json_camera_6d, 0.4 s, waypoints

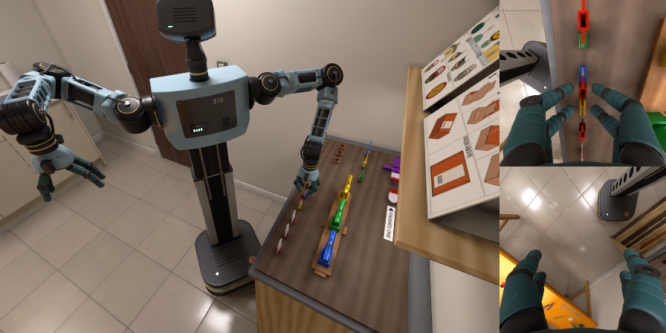R -498 56 651, 4 75 66, 93 -27 25, 112, tips 19 -66 131, 19 66 131, -19 66 131, -19 -66 131. L 258 101 1052, 3 75 66, 88 29 -38, 24, tips 19 20 131, 19 -20 131, -19 -20 131, -19 20 131. Base. Camera 1725, -3 -75 -66
{"right": {"position": [-0.498, 0.056, 0.651], "rotation": [-0.367, -0.606, 0.706, 0.929, -0.268, 0.254], "gripper": 0.112, "thumb": [0.019, -0.066, 0.131], "index": [0.019, 0.066, 0.131], "middle": [-0.019, 0.066, 0.131], "ring": [-0.019, -0.066, 0.131]}, "left": {"position": [0.258, 0.101, 1.052], "rotation": [0.476, -0.595, 0.648, 0.879, 0.293, -0.377], "gripper": 0.024, "thumb": [0.019, 0.020, 0.131], "index": [0.019, -0.020, 0.131], "middle": [-0.019, -0.020, 0.131], "ring": [-0.019, 0.020, 0.131]}, "base": [0.000, 0.000, 0.000]}

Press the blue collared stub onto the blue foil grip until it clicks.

{"right": {"position": [-0.497, 0.056, 0.652], "rotation": [-0.367, -0.606, 0.706, 0.930, -0.267, 0.254], "gripper": 0.112, "thumb": [0.019, -0.066, 0.131], "index": [0.019, 0.066, 0.131], "middle": [-0.019, 0.066, 0.131], "ring": [-0.019, -0.066, 0.131]}, "left": {"position": [0.259, 0.130, 1.077], "rotation": [0.475, -0.596, 0.647, 0.879, 0.291, -0.378], "gripper": 0.009, "thumb": [0.019, 0.012, 0.131], "index": [0.019, -0.013, 0.131], "middle": [-0.019, -0.012, 0.131], "ring": [-0.019, 0.012, 0.131]}, "base": [0.001, 0.001, 0.000]}
